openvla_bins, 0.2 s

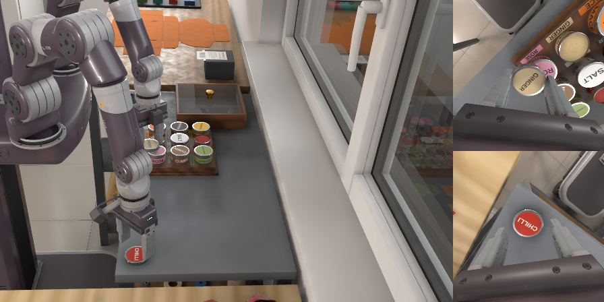R -208 214 1197, -6 83 56, -76 -40 51, 70. L -217 -24 1459, -6 84 54, 73 -33 60, 54. Base. Camera 893, 6 -83 -55

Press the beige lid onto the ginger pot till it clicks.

128 128 128 128 128 128 191 132 106 154 129 117 121 120 128 128 128
